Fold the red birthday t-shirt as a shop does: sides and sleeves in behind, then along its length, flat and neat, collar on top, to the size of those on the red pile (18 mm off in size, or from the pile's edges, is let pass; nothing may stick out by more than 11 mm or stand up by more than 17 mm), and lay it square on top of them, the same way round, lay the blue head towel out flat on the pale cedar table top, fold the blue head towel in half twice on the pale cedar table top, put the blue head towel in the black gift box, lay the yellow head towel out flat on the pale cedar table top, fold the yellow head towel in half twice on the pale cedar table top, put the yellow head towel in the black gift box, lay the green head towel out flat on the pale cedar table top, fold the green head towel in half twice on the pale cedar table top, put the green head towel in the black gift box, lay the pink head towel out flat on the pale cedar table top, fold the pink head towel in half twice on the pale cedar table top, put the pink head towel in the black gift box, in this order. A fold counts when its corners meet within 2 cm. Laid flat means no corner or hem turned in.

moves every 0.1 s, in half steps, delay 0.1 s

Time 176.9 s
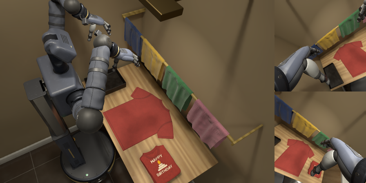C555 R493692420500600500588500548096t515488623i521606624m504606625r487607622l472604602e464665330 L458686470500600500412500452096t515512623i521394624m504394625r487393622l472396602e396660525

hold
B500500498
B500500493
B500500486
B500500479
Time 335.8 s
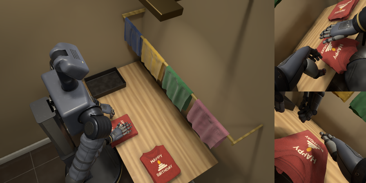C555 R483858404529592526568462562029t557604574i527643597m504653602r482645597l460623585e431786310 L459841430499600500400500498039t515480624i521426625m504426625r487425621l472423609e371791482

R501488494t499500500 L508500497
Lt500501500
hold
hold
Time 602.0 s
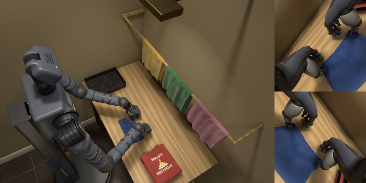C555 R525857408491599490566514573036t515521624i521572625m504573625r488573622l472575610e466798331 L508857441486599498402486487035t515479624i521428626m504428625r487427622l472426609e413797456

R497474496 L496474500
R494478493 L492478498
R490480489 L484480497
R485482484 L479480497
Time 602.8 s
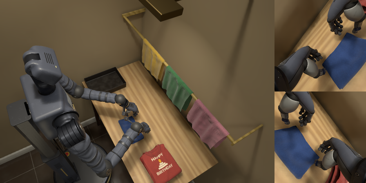C555 R521848404491599490566513574036t515521624i521572625m504573625r488573622l472575610e464797324 L502849440486599498402486487036t515479624i521428626m504428625r487427622l472426609e407799457

R495498496 L494498499e497500507
hold
R500500500
hold
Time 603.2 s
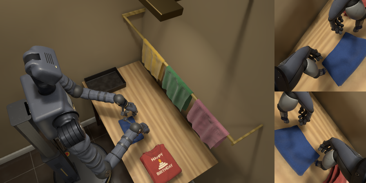C555 R520848403491599490566514574036t515521624i521572625m504573625r488573622l472575610e464797324 L501848440486599498402486487036t515479624i521428626m504428625r487427622l472426609e406799458

Lt500501500i500499500m500499500l500499500
R500494496503500499500 L501500498500504500500
R498488490505500498500 L499500497499508497500t500502500i500498500m500497500r500498500l500497500
R499480484507500494500 L498500495497514496500i500498500
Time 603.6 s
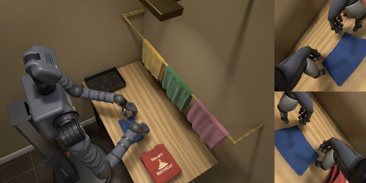C555 R520847402492599492566512574036t515521624i521572625m504573625r488573622l472575610e463797322 L502848440487599498401487489038t515480624i521427626m504427625r487426622l472424609e406799459

R498476477510502493500 L497500492497522496500t500503500i500497500m500497500r500497500l501497500
R497470472512502493500 L499498493497526496500t500503500i500497500m500497500r500497500l501497500
R496466470515502492500 L497500492495530496500t500503500i500497500m500497500r500497500l500497500
R497464468518504491500 L499500488495532496500t500504500i500496500m500496500r500496500l500496500
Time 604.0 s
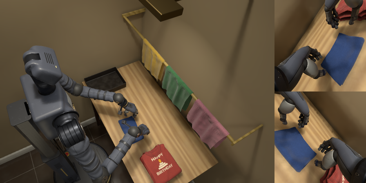C555 R520840397498600500568501574036t515521624i521572625m504573625r488573622l472575610e460795313 L501848438489599498401489508045t515483624i521423626m504423625r487423622l473421609e406798463

R496468467518504491500i500501500r500501500l500501500 L498500490496532494500
R495470469515502492500 L497500488496532494500t500505500i500496500m500496500r500496500l500496500
R495472469515502492500t500499500m500501500 L497500488495532496500
R496474471513502491500 L499500488495530496500t501505500i500495500m500496500r500495500
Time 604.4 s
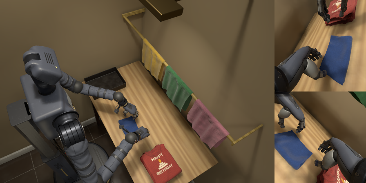C555 R519834391505599513569488571037t515521624i521573625m504573625r488574622l472575610e454792302 L501848435492600498405493532054t514488624i521419626m504418625r487418622l472416609e406796468

R496476471511502490500l500501500 L498500486497528496500i500497500l500497500
R495476473509504491500 L497502483497528496500t500505500i500495500m500495500r500495500l500494500
R495476473507504490500t500499500i500501500r500501500 L497502483500528496500l500496500
R494478475505504489500 L497506483500528496500t500506500i500494500m500494500r501495500l500495499
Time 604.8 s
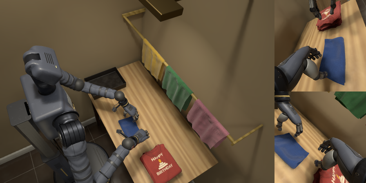C555 R519828385512597519569478568038t515520624i521573625m504574625r488574622l472576610e448789295 L500849432495600498414497551064t515493625i521414626m504414625r487413622l472410609e408795470

R494480475505504489500m500501500 L498506481499528497500t500504500i500496500m500496500
R493482477507502490500 L499506479499528497500t500506500i500495500m500495500r500494500l500496498
R494482475507502490500l500501500 L497508479500528496500i500496500m500496500l500497499
R492482474505504489500 L499508479500528496500t500506500i500495500m500495500r500495500l500496498
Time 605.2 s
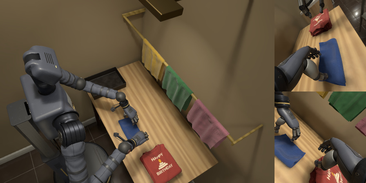C555 R518824380520595524569469566039t515520624i521574625m504574625r488575622l472576610e441786290 L500850428497600499427499568076t515499625i521408626m504408625r487407622l472408608e411793471

R491482476505504489500t500499500i500501500r500501500 L498510481499528497500i500495500m500495500r500496500l500495498
R491484476507504490500 L499512484499528497500t500505500i500495500m500495500r500495500l500495498
R494486475507502490500m500501500 L499514484499528497500t500504500i500496500m500495500r500495500l500494497
R492486474507502490500 L501514487499528497500t500505500i499496500m500495500r500495500l500495498
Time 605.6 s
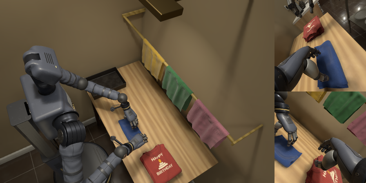C555 R516821375527592527568462563040t514519624i521575625m504574625r487575622l472577610e435783287 L500853424499600499441500580087t515504625i522402626m504402626r487402622l472403606e414792470

R492488474507504490500t501499500i500501500m500501500r500501500l500501500 L502518490499524497500t500504500i499496500m500495500r500495500l500496498
R491490476507502490500 L502524492499514497500t500503499i500497499l499496498
R492492479506500492500t500498500m500501500l500502500 L501532494t500503499i500498499m500497499r500497500
R494494484505500494500 L500532496l500498499
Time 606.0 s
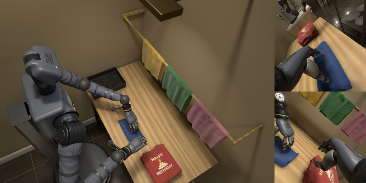C555 R515818370535588532565453559042t515518624i521576625m504576625r487576622l472578610e428778282 L500858422501600498453502588096t515509624i521400626m504397625r487396622l472398603e418791467

R496496489504500495500 L501524498500500500500m500499500
R496500494 L500512500
R499500497501500498500
R500500500 L500500500
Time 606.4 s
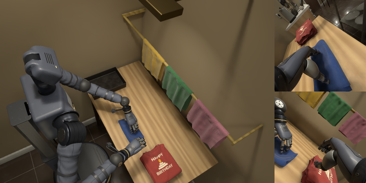C555 R514817368537587533564450558044t515517624i521576625m504576625r487576622l472579610e426777281 L501861422501600498453502588096t515511623i521400626m504396625r487395622l472397603e419791465

hold
hold
L500502500
L500504500
L500504500
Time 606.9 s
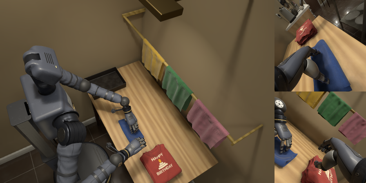C555 R514817368537587534564450558044t515517624i521576625m504576625r487576622l472579610e426777281 L501862422501600498453502588096t515511623i521400626m504396625r487395622l472397603e419791465

L500504500
L500504500
hold
L500502500
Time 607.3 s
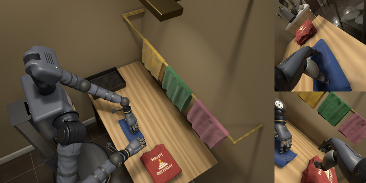C555 R514817368537587534564450558044t515517624i521576625m504576625r487576622l472579610e426777281 L501863422501600498453502588096t515511623i521400626m504396625r487395622l472397603e419791465

L500504500
hold
hold
hold
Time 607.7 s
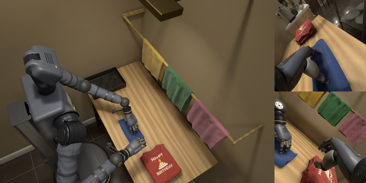C555 R514817368537587534564450558044t515517624i521576625m504576625r487576622l472579610e426777281 L501863422501600498453502588096t515511623i521400626m504396625r487395622l472397603e419791464

hold
L499504502
L499506502
L500506500
L500506500
hold
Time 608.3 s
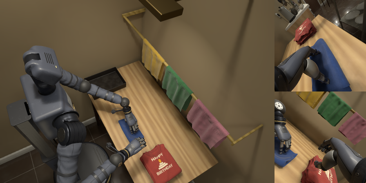C555 R514817368537587534564450558044t515517624i521576625m504576625r487576622l472579610e426777281 L501864422501600498453502588096t514511623i521400626m504396625r487395622l472397603e420791464

Lt501499500i500495498
Li500494498
L499506502i501493498
Lt501498501i501493498
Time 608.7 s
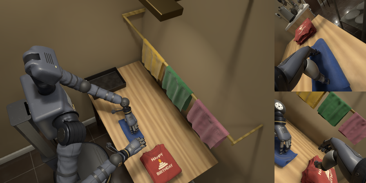C555 R514817368537587534564450558044t515517624i521576625m504576625r487576622l472579610e426777281 L501864422501600498453502588096t515511623i521398625m504396625r487395622l472397603e420791464

L498504499
Li500501500
hold
L497506505500498500500t501498500
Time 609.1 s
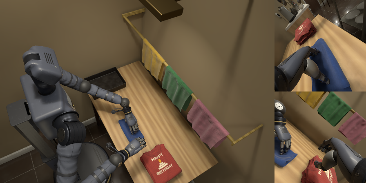C555 R514817368537587534564450558044t515517624i521576625m504576625r487576622l472579610e426777281 L501864422501600499453502588096t515511623i521398625m504396625r487395622l472397603e420791464

L498504510500494500500m500499500
L495504520500488500500t501498500i500496499
L494506528500482500500
L491506533500478500500i500495498
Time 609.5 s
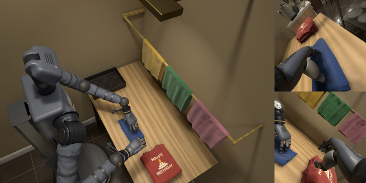C555 R514817368537587534564450558044t515517624i521576625m504576625r487576622l472579610e426777281 L500864425501600499446501584096t516508624i521397625m504395625r487395622l472397603e417792466

L488506541500474500500i500498499
L483506545498470499500t501499500i500499500m499501500
L483506545497468501500t501498500m499502500
L482506544499468502500i500498499
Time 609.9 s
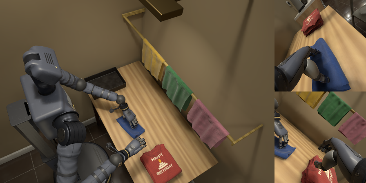C555 R514817368537587534564450558044t515517624i521576625m504576625r487576622l472579610e426777281 L498864433501600499430502571096t516506624i521396625m504395625r487395622l472397603e409794470

L478508543500470500500m500501500
L476508542500470500500t500501500
L474506541500468500500
L472506540498468499500m501500500
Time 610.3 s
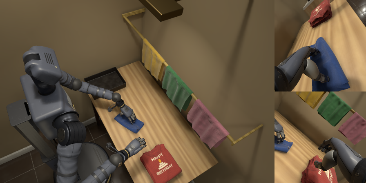C555 R514817368537587534564450558044t515517624i521576625m504576625r487576622l472579610e426777281 L495864440501600499417501556095t516505624i521396624m504395625r487395622l472397603e402796472

L472508537498470499500t500501500
L470508537500470500500
L468508536500468500500
L467506533500468500500
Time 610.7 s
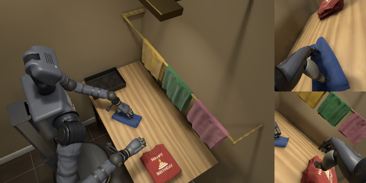C555 R514817368537587534564450558044t515517624i521576625m504576625r487576622l472579610e426777281 L488864449501600499406502533095t516506624i521396624m505395625r487395622l472397603e389799472

L465506532500470500500t499501500
L464508530500470500500m499500500
L463508527500470500500
L462506524500468500500
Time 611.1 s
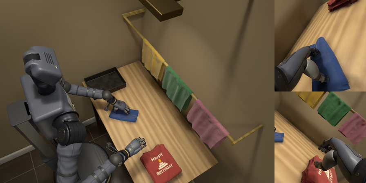C555 R514817368537587534564450558044t515517624i521576625m504576625r487576622l472579610e426777281 L483864454501600500401501515095t515506624i521396624m504395625r487395622l472397603e382801469

L461508522501468498500
L462508520501470498500m500501501
L460508519500470500500t501501500
L459508516500468500500
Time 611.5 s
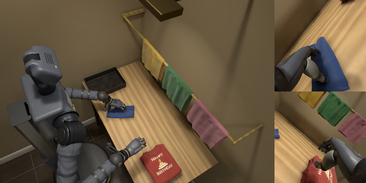C555 R514817368537587534564450558044t515517624i521576625m504576625r487576622l472579610e426777281 L475864459502600500401502489095t515505624i521396624m504396626r487395622l472397603e371803459

L458508514500468500500
L458508509502470501500m500500499
L457508507502470501500
L460506506500470500500
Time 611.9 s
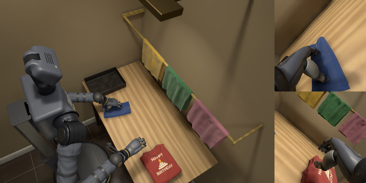C555 R514817368537587534564450558044t515517624i521576625m504576625r487576622l472579610e426777281 L467864461502600500405502468095t516505624i521396624m504396625r487395622l472397603e364804448

L465506504500474500500
L471508502502480501500
L478506501502484501500
L485506500501490498500
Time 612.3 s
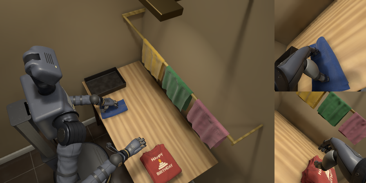C555 R514817368537587534564450558044t515517624i521576625m504576625r487576622l472579610e426777281 L461864461501600501412501453095t516505624i521396624m504395625r487395622l472397603e360803439

L491506500501496498500m500500501
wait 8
Lm500501499
hold
hold
hold
hold
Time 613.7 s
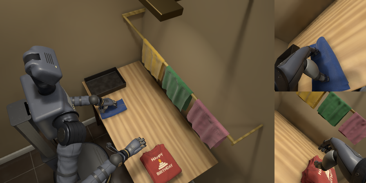C555 R514817368537587534564450558044t515517624i521576625m504576625r487576622l472579610e426777281 L460864461501600501412502452094t516505624i521396624m504396625r487395622l472397603e360803438

Lt500501499
hold
Lm500500501
hold
Lm500500501
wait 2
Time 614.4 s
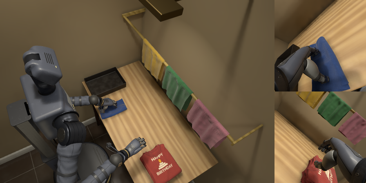C555 R514817368537587534564450558044t515517624i521576625m504576625r487576622l472579610e426777281 L460864461502600501412502452095t516506623i521396624m504396626r487395622l472397603e360803438

hold
hold
Lt500500501
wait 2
Lt500500499
hold
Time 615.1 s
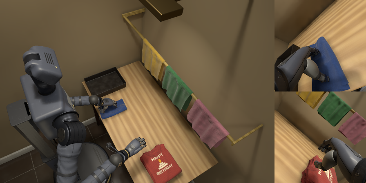C555 R514817368537587534564450558044t515517624i521576625m504576625r487576622l472579610e426777281 L460864461502600501412502452095t516505624i521396624m504396626r487395622l472397603e360803438

hold
hold
Lt500499501m499500500
hold
hold
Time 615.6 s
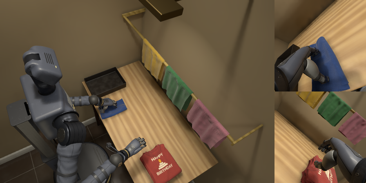C555 R514817368537587534564450558044t515517624i521576625m504576625r487576622l472579610e426777281 L460864461502600501412502452095t516506624i521396624m504396626r487395622l472397603e360803438

Lt500501500m500500499
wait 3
Lm500500501
hold
L494506499
L492506498
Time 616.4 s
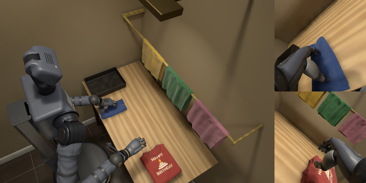C555 R514817368537587534564450558044t515517624i521576625m504576625r487576622l472579610e426777281 L460864461502600501412502452095t516506624i521396624m504395625r487395622l472397603e359803438

L491506496
L489506495
L489506495
L491506496
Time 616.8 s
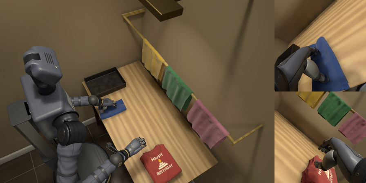C555 R514817368537587534564450558044t515517624i521576625m504576625r487576622l472579610e426777281 L459864460502600501412502452095t515505624i521396624m504395625r487395622l472397603e358803437

L493506497
Lm500501500
hold
L496506500
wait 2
Lm501501500
